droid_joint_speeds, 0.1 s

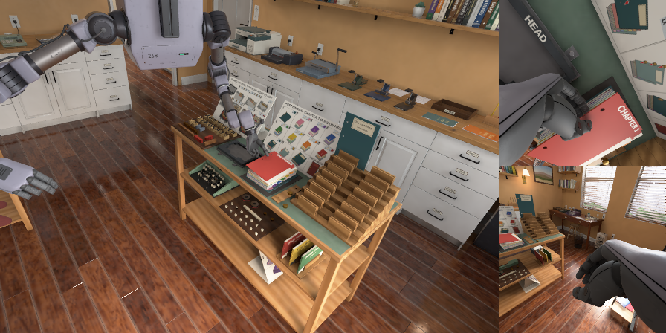R joints 5 65 81 117 -77 -41, 420 -479 307, -19 49 -85, 81 57 15, 14, tips 15 32 125, 22 62 125, 5 61 126, -11 40 66, -27 37 60. L joints -46 19 103 -9 -27 -142, 224 429 64, 91 24 -34, 34 7 94, 11, tips 15 -34 124, 22 -60 125, 5 -60 125, -11 -40 65, -27 -38 59. Torso joints 628. Base. Camera 1247 -357 867, -68 46 -56, 51 86 8

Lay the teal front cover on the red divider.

[0.01, -0.01, 0.00, -0.01, -0.01, 0.00, 0.85, 0.000, 0.000, 0.000, 0.000, 0.000, 0.000, 0.000, 0.000, 0.000, 0.000, 0.000, 0.000, 0.000, 0.000, 0.000, -0.21, -0.04, 0.04, -0.23, 0.14, 0.19, 0.89, 0.000, 0.000, 0.000, 0.000, 0.000, 0.000, 0.000, 0.000, 0.000, 0.000, 0.000, 0.000, 0.000, 0.000, 0.000, 0.000, 0.000, 0.000, 0.00]
